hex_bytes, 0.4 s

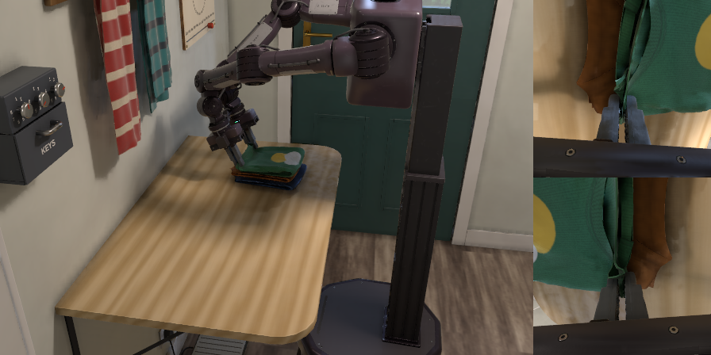R -50 797 1719, 42 90 -11, -87 43 22, 6. L -92 797 1587, 42 90 -11, 87 -43 -22, 6. Base. Camera 861, 0 47 88, 100 0 0

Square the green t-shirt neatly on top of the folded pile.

800834801800800800F1380F7C78048137F77FCF19800800800
